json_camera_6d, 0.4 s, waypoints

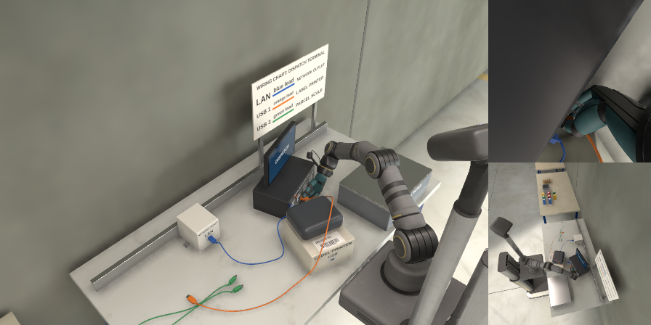R 235 136 1662, -73 59 -35, 28 72 63, 5, tips 11 30 104, 17 46 105, 3 48 105. Base. Camera 1219, -4 -77 -64
{"arm": {"position": [0.235, 0.136, 1.662], "rotation": [-0.627, -0.363, 0.689, 0.279, 0.721, 0.634], "gripper": 0.005, "thumb": [0.011, 0.030, 0.104], "index": [0.017, 0.046, 0.105], "middle": [0.003, 0.048, 0.105]}, "base": [0.000, 0.000, 0.000]}

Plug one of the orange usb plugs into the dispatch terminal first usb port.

{"arm": {"position": [0.226, 0.133, 1.665], "rotation": [-0.597, -0.331, 0.731, 0.324, 0.733, 0.598], "gripper": 0.000, "thumb": [0.020, 0.068, 0.080], "index": [0.016, 0.018, 0.088], "middle": [0.004, 0.034, 0.098]}, "base": [0.000, 0.000, 0.000]}
